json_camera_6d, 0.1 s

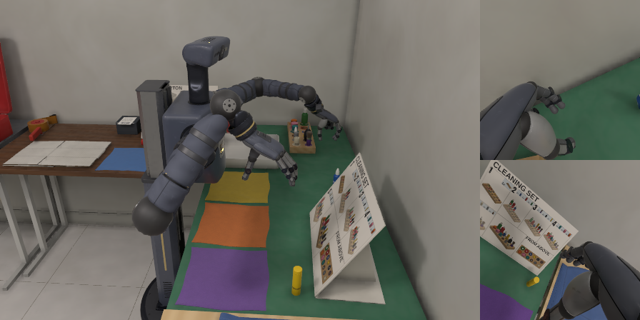R 73 43 997, 1 89 45, 100 3 -7, 96, tips 15 -12 123, 21 106 124, 4 106 125, -13 107 122, -28 104 102. L 385 -99 1701, 0 89 45, -99 7 -14, 49, tips 15 -15 125, 23 -79 126, 6 -78 125, -10 -40 66, -21 -39 59. Base. Camera 842, -1 -89 -45
{"right": {"position": [0.073, 0.043, 0.997], "rotation": [0.079, -0.448, 0.891, 0.997, 0.031, -0.073], "gripper": 0.096, "thumb": [0.015, -0.012, 0.123], "index": [0.021, 0.106, 0.124], "middle": [0.004, 0.106, 0.125], "ring": [-0.013, 0.107, 0.122], "little": [-0.028, 0.104, 0.102]}, "left": {"position": [0.385, -0.099, 1.701], "rotation": [0.157, 0.448, -0.880, -0.988, 0.073, -0.140], "gripper": 0.049, "thumb": [0.015, -0.015, 0.125], "index": [0.023, -0.079, 0.126], "middle": [0.006, -0.078, 0.125], "ring": [-0.010, -0.040, 0.066], "little": [-0.021, -0.039, 0.059]}, "base": [0.000, 0.000, 0.000]}

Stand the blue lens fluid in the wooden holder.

{"right": {"position": [0.073, 0.043, 0.997], "rotation": [0.079, -0.448, 0.891, 0.997, 0.031, -0.073], "gripper": 0.096, "thumb": [0.015, -0.012, 0.123], "index": [0.021, 0.106, 0.124], "middle": [0.004, 0.106, 0.125], "ring": [-0.013, 0.107, 0.122], "little": [-0.028, 0.104, 0.102]}, "left": {"position": [0.391, -0.076, 1.663], "rotation": [0.097, 0.452, -0.887, -0.995, 0.045, -0.086], "gripper": 0.049, "thumb": [0.015, -0.015, 0.125], "index": [0.023, -0.079, 0.126], "middle": [0.006, -0.078, 0.125], "ring": [-0.010, -0.040, 0.065], "little": [-0.022, -0.039, 0.059]}, "base": [0.000, 0.000, 0.000]}
